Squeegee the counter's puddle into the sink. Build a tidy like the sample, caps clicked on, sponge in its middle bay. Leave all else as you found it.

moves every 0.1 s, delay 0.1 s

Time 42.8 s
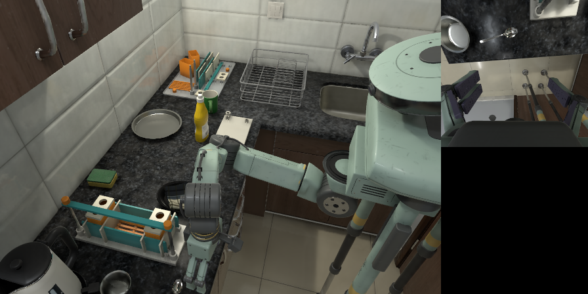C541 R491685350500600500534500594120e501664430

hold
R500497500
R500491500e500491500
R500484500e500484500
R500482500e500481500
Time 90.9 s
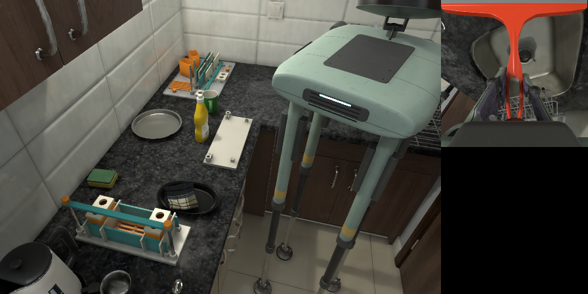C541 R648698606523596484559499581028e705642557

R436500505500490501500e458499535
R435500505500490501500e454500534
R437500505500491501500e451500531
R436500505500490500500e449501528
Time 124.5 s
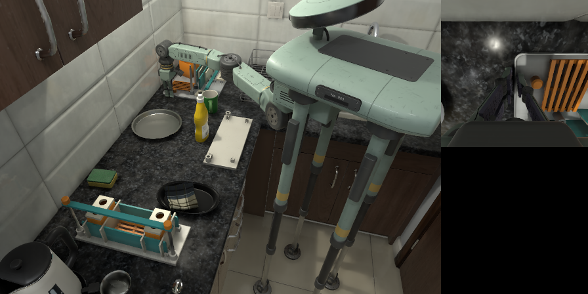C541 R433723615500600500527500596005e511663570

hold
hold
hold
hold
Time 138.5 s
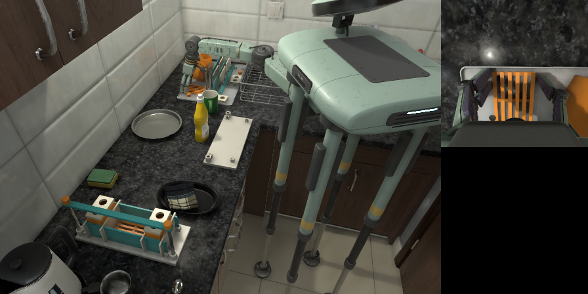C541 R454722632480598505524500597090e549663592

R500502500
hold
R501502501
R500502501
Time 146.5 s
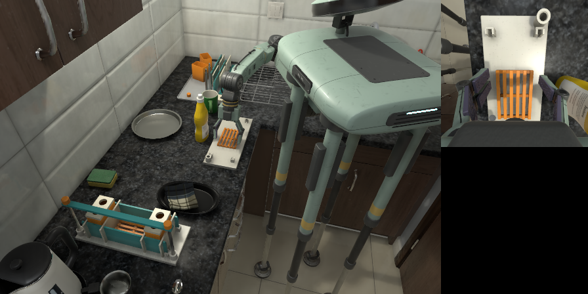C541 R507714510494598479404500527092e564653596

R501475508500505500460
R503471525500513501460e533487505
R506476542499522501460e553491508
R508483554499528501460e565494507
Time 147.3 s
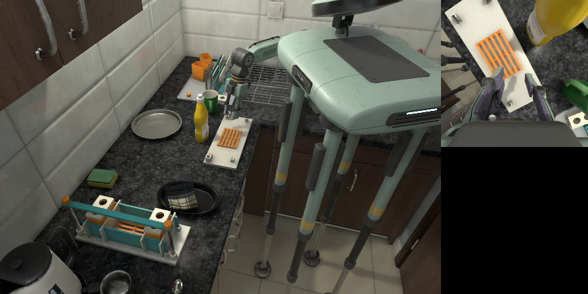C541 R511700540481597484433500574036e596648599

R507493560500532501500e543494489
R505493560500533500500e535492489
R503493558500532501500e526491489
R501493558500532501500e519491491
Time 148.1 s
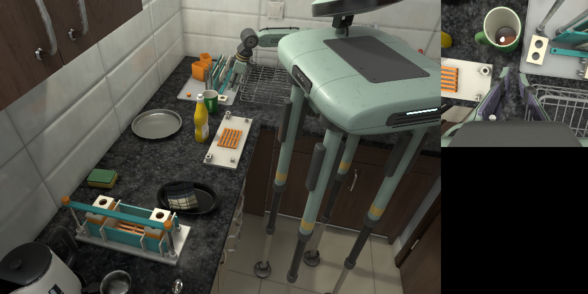C541 R514695589473596505519500598016e620643591

R493493557501531501500e488496503
R491493559502533501500e482503508
R489494558502532501500e477501508
R487493557502532501500
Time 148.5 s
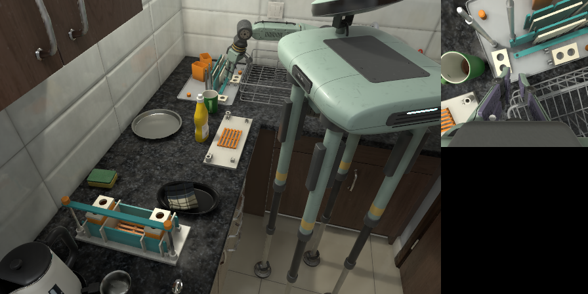C541 R510691616477596519564500577016e613641593

R485492558502532501500e465502509
R483493556502532501500e460506510
R482494557502532501500e455501507
R481493555502532500500
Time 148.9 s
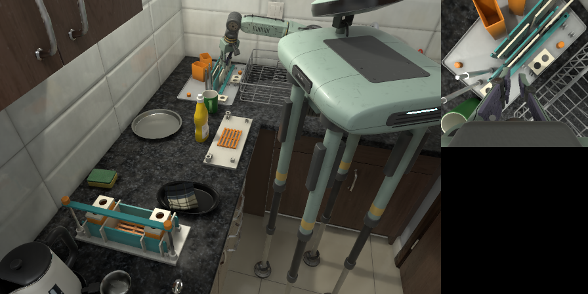C541 R505689637486595527589500545016e602642596

R480493555502532500500
R480498553503530500500
R481504551503528500500
R483515543502525500500
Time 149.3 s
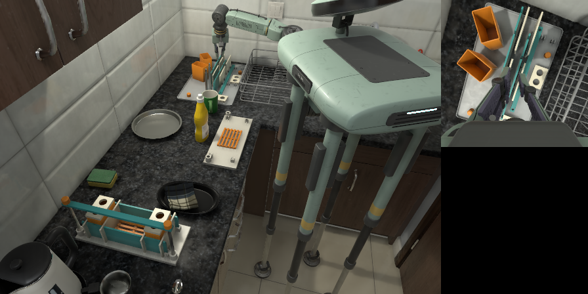C541 R498687659500595532600500502016e579643597

R485527535502521500500
R489533524502514500500
R494529511502506500500e485513497
R497519503
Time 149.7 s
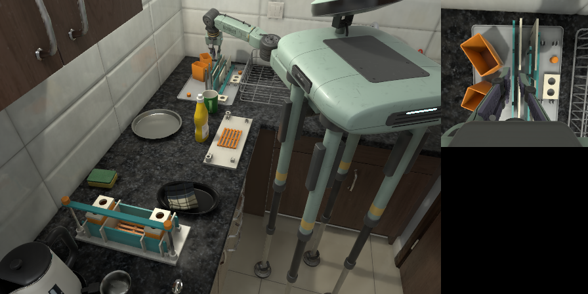C541 R493697672508594532597500476016e556651593

hold
hold
hold
hold
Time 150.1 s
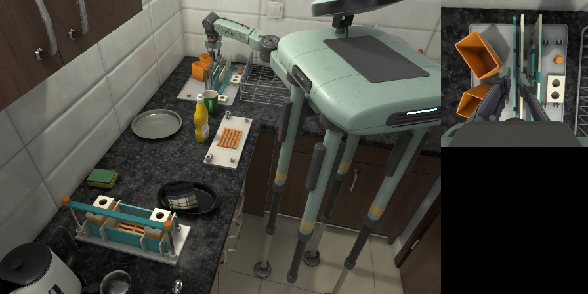C541 R493700672508594533597500476016e556652593

R500502500
R500505500499500500500
R500507500
R499506500498500500500
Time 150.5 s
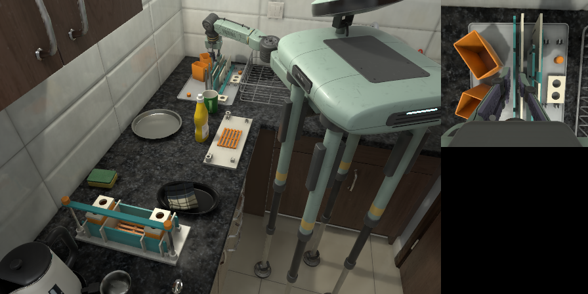C541 R493702672508594532597500476016e556653593

R499506500
R500506499499500501500
R501506500499500501500
R501506501
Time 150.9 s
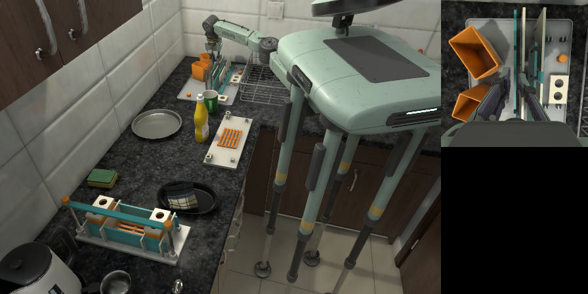C541 R493704672508595531597500476016e555654593

R499506500
R499506500
R500506500
R500506500
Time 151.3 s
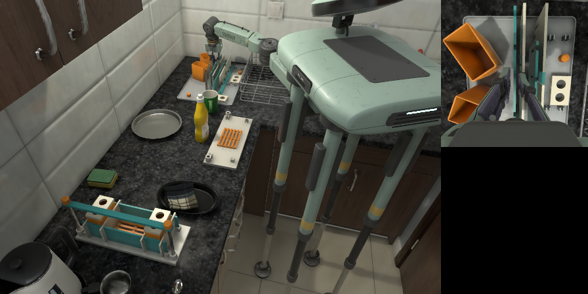C541 R493706672507595530597500476016e555656594

R500506500
R500506500
R500506500
R500505500
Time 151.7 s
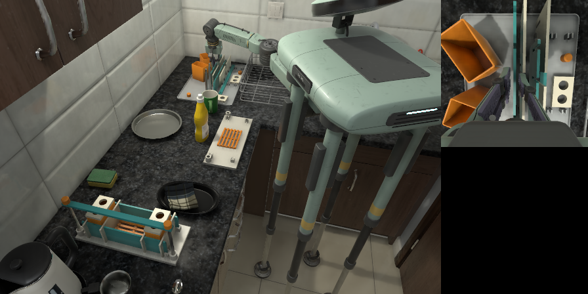C541 R493709672507595530597500476016e556657594

R500503500
hold
hold
R500500500500500500484
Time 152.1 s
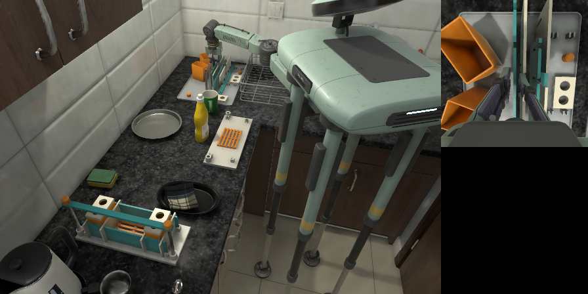C541 R493710672507595530597500476016e556658594

hold
R501500500
hold
hold
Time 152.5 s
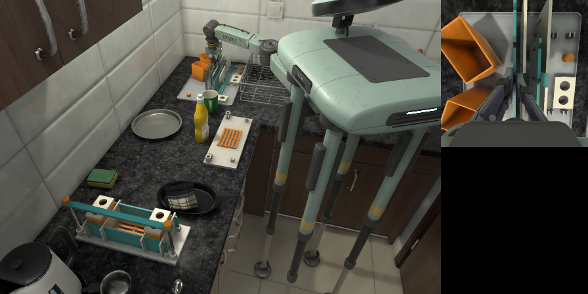C541 R493710672507595530597500476004e556658595

hold
hold
hold
hold
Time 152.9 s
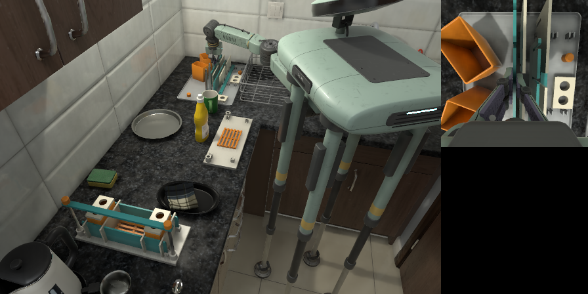C541 R493710672507595530597500476004e557658595

hold
hold
hold
hold
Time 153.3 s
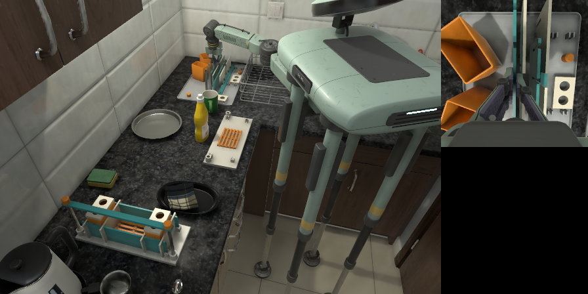C541 R493710673507595530597500476004e557658595

R500499499
R500493499
R500481500
R500467500
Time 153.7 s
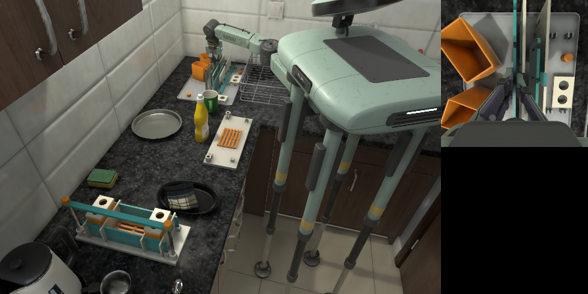C541 R493707672507595530597500476004e556656594

R499453500501500501500
R499443500503500502500e495472491
R500438500505500503500e500469492
R500436500507500503500e504469492
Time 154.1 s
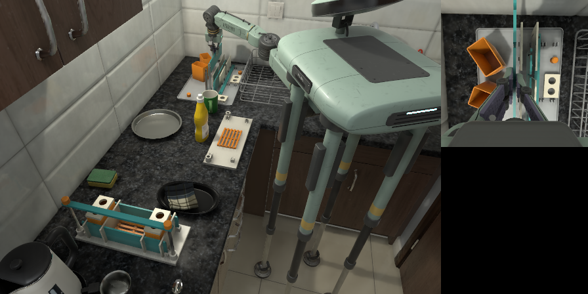C541 R493689672505594533597503476004e554650592

R500435500508500504500e508471492
R503443492e508472492
R510461473495500497500
R514480459488500493500
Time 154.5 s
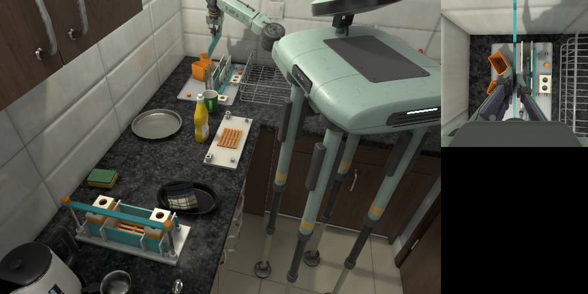C541 R495663668503593538597507476004e557635588

R513497457
R513507463
R514510463498501499500e545492508
R514512455498501500500e544491505
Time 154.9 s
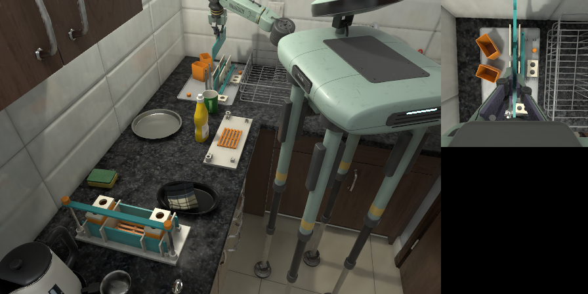C541 R499663654507595532597501476004e567632590

R514515446e544492503
R515517439e542494501
R513517438e531502503
R510517437e523510506
